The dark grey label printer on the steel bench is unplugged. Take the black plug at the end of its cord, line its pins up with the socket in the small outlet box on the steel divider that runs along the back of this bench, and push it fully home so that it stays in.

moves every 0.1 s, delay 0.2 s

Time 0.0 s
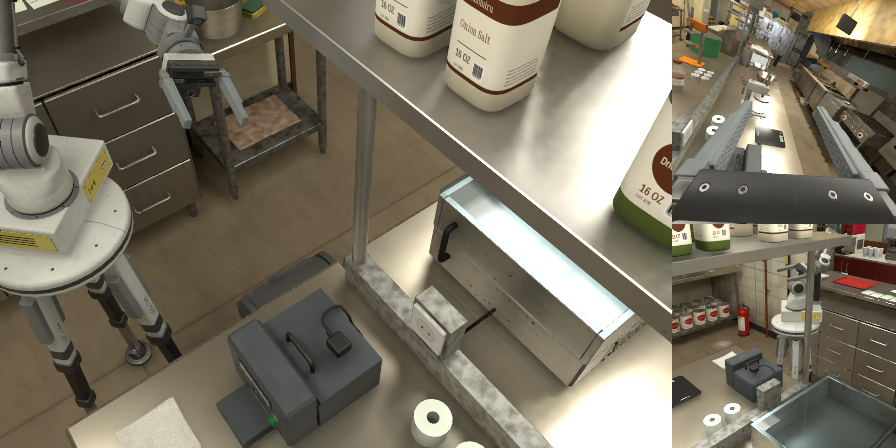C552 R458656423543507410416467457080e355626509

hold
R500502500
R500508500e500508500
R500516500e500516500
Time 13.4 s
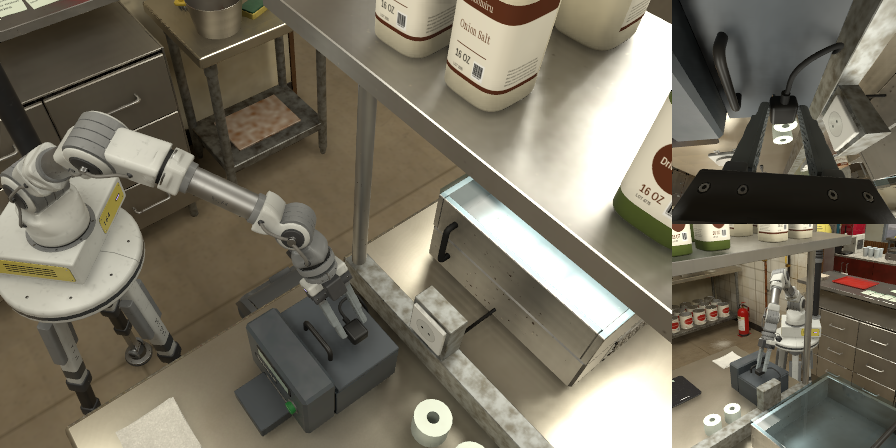C552 R512755391540588474578483560037e408671427

hold
hold
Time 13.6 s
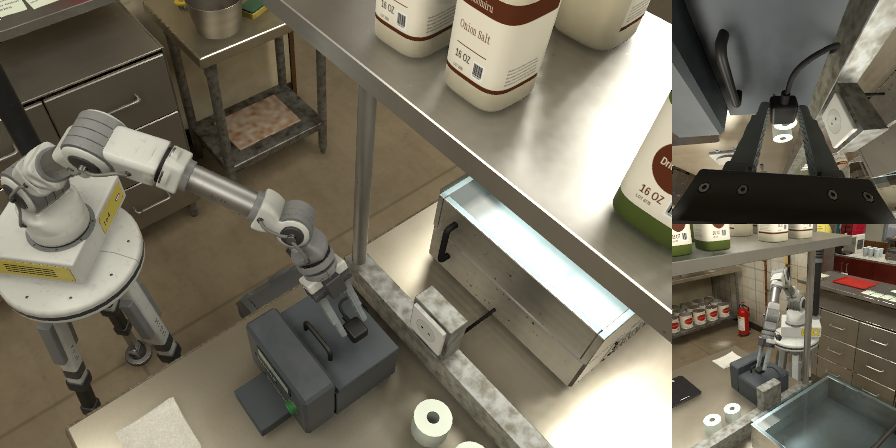C552 R512753391540588474578483560037e408670427

hold
R502498499500502498500
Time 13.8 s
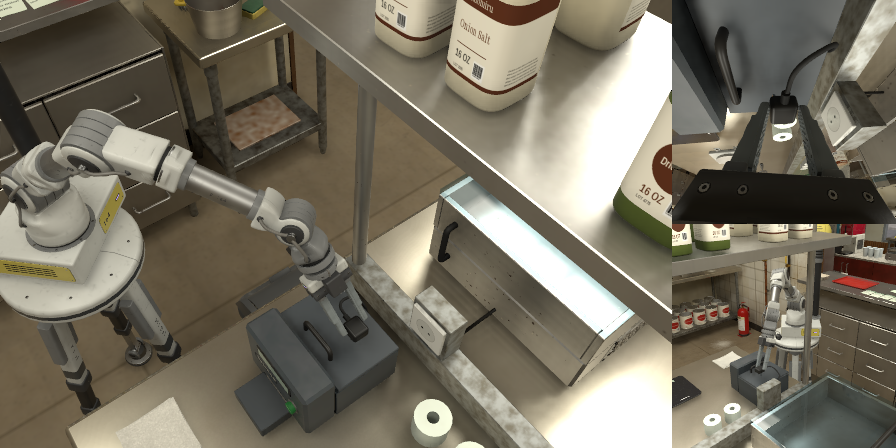C552 R512752391540588474578483560037e408670427

R505497498501504496500
R510496496502508492500
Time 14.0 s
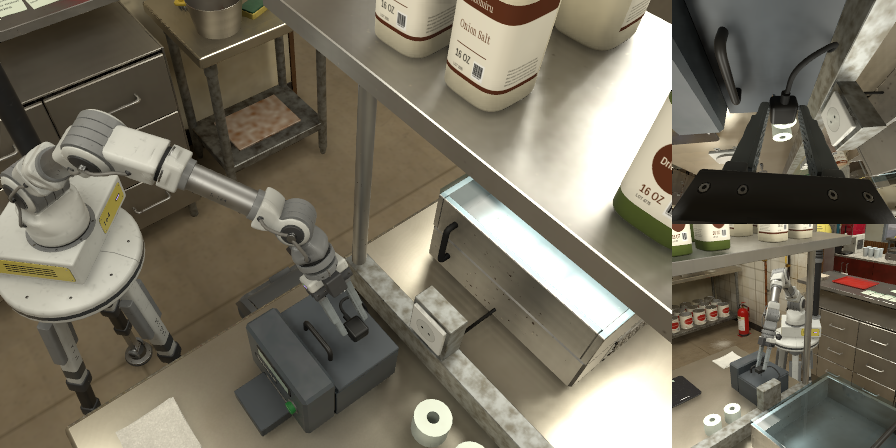C552 R512752391540588474578482560037e408670427

R514495494503511488500
R516495494505512486500
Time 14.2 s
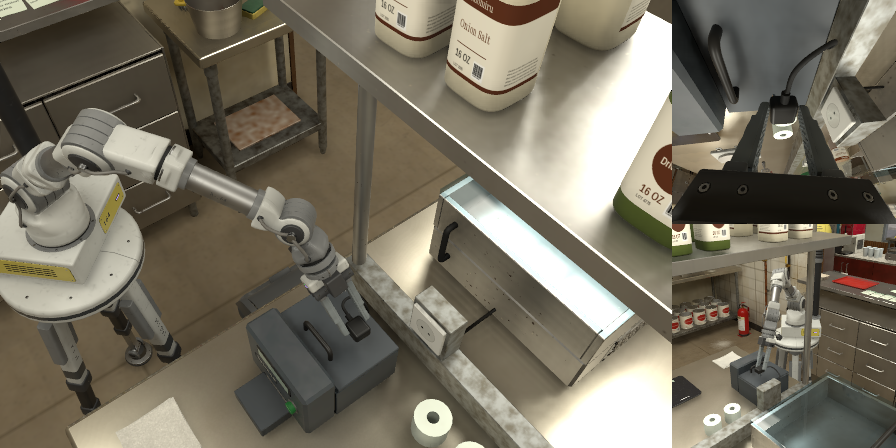C552 R513752390542587473580479557037e408670428

R516495495506512485500
R516496495508511484500
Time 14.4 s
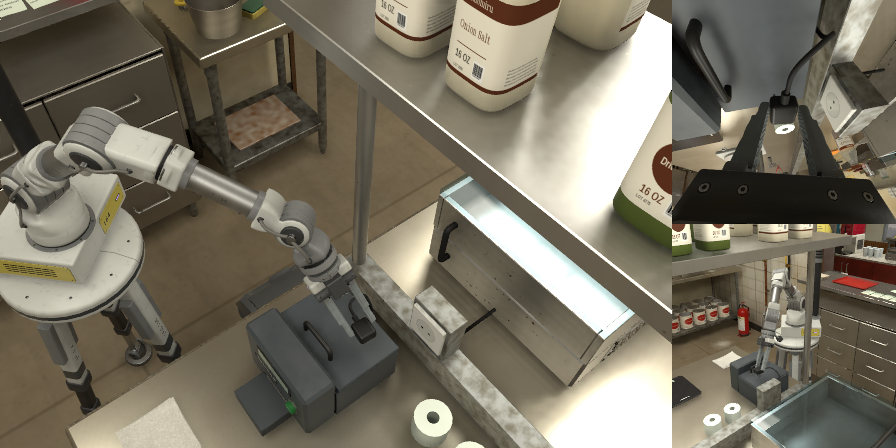C552 R516751389547583471582471549037e408670428

R516497495509510484500
R514498495511508486500
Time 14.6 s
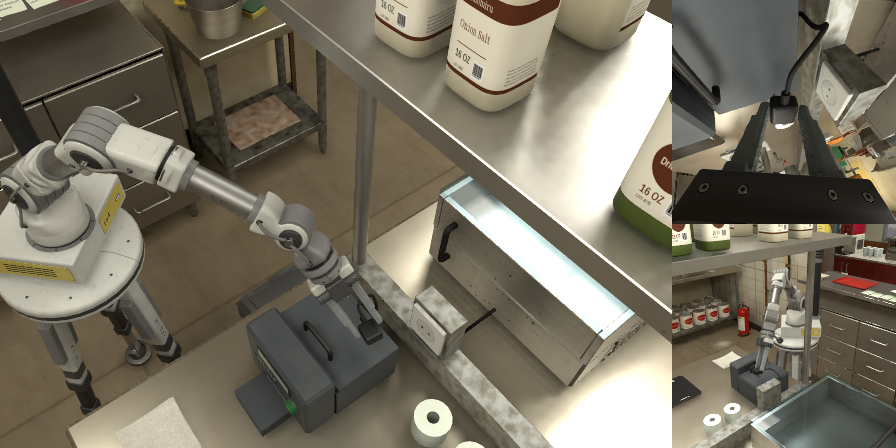C552 R519750388553580471582460541037e408670429

R514499496513507486500
R513499497515506487500
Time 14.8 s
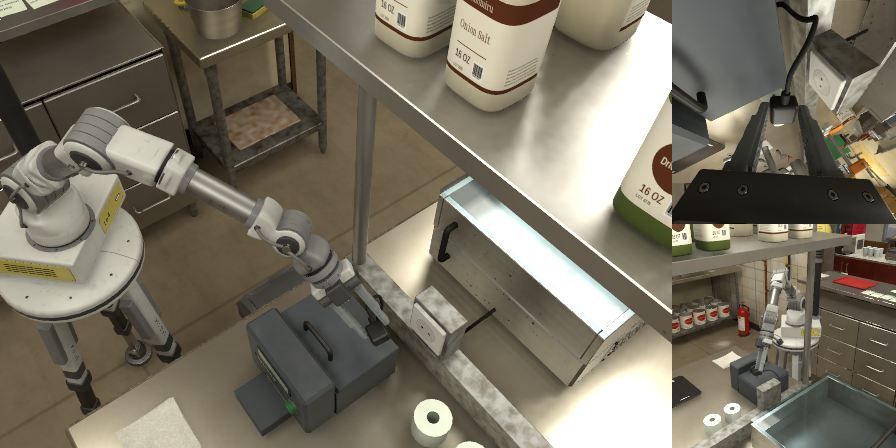C552 R523750387559576472580449532037e408671428

R511501497516506489500
R510501498517505491500
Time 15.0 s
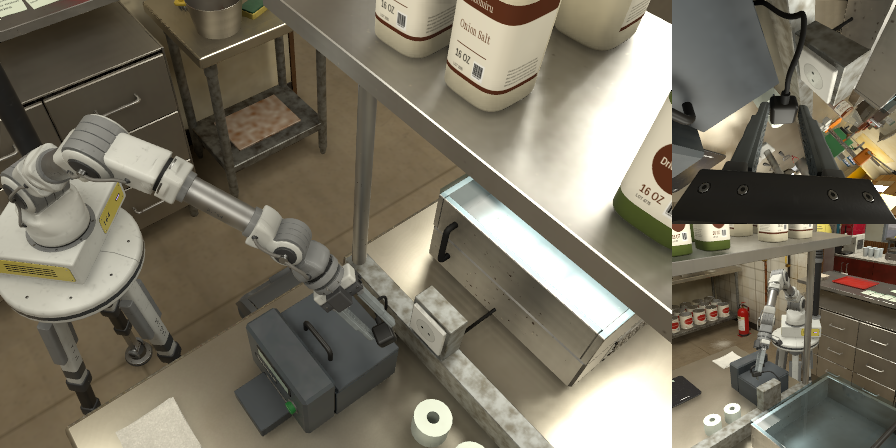C552 R525749386565572476576439523037e408672426

R510501499518504492500
R509501499519504493500
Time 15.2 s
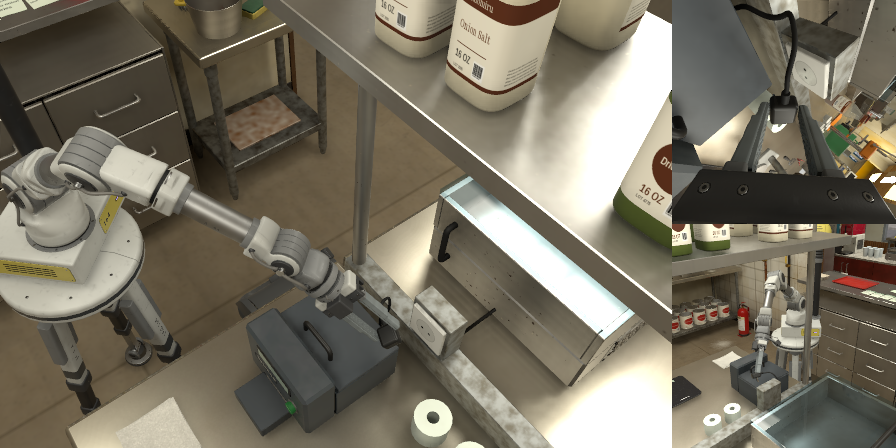C552 R527750386569570482572432513037e407674421

R508501499519504494500e493521470
R507501500519504494500
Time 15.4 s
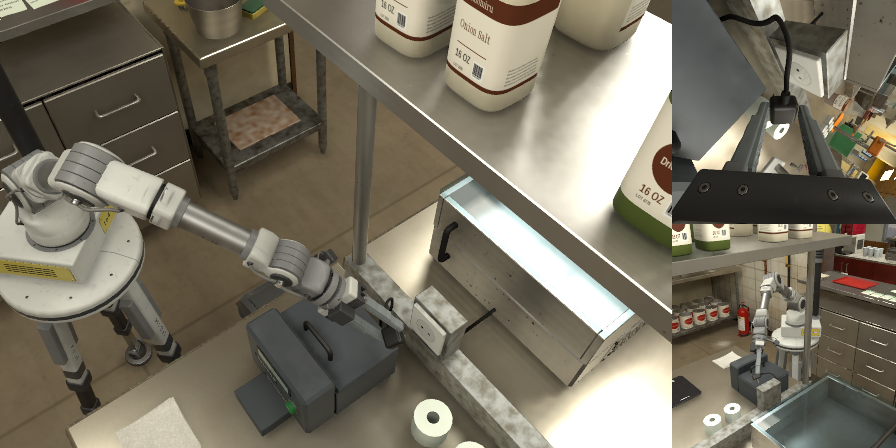C552 R529750385572568489569428502037e406677416

R506502499520504495500
R506502500520504496500
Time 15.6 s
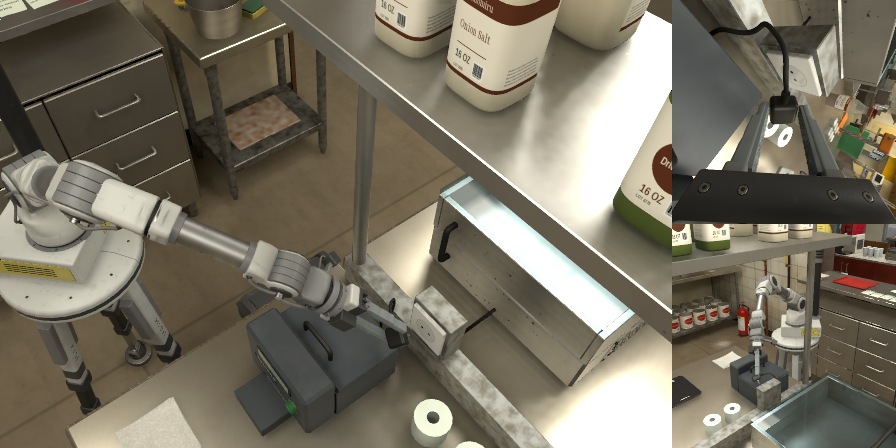C552 R531750385574567495566426491037e405681410

R505502500520504498500
R504502500520505498500
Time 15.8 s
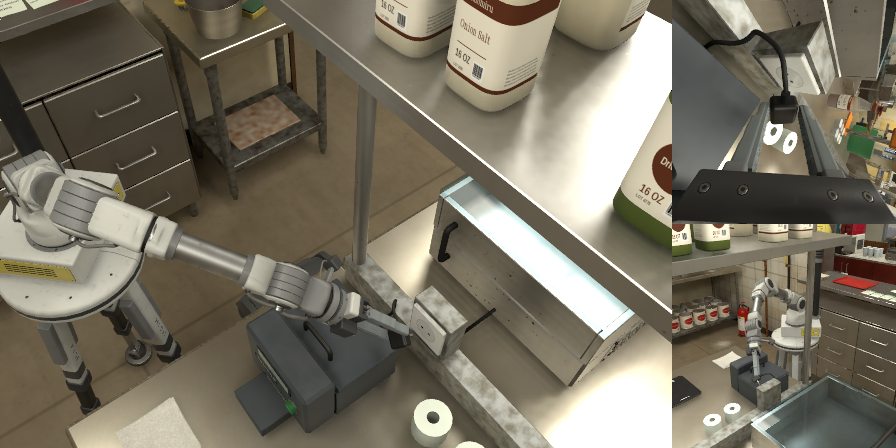C552 R532751385576565502563426478037e404685405

R505503500520505498500
R504503499520505499500
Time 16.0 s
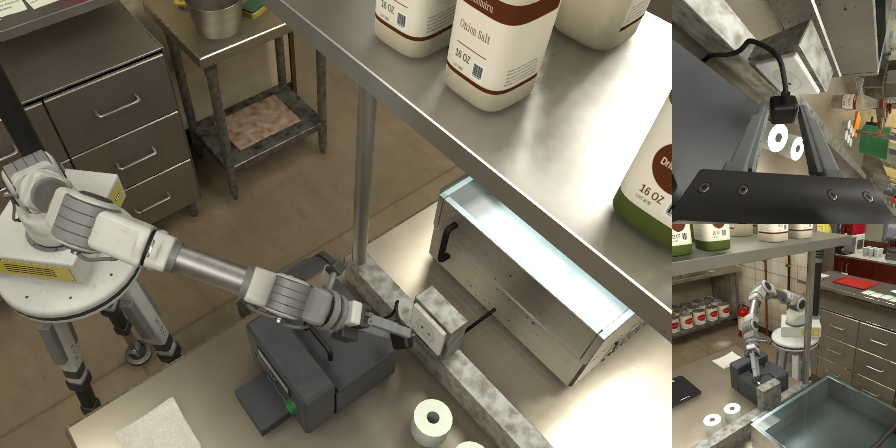C552 R533752385577563509562429467037e404690402

R504502500520505499500
R504502500520505499500
